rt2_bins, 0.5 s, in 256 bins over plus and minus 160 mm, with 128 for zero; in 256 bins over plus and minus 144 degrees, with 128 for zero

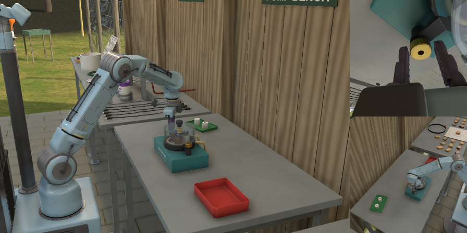R 569 231 116, 0 0 -100, -56 -83 0, 35. Base. Camera 91 -1230 671, 30 90 -32, 95 -32 -1

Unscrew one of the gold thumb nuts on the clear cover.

0 134 115 128 128 128 74 131 128 128 128
